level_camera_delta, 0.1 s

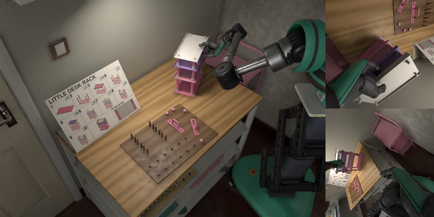R 773 898 1158, -86 13 -50, -26 72 64, 96, tips 15 -12 123, 21 106 124, 4 106 125, -13 107 122, -28 104 102. L 200 889 1250, -92 16 36, -11 -98 14, 25, tips 15 -27 124, 23 -67 125, 6 -67 125, -10 -40 64, -22 -39 57. Base. Camera 1152, -1 74 68, 100 1 0

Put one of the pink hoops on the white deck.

R500500500t500500500 L510500497500500500501t500500500i500500500m500500500r500500502l501500501 B500500500
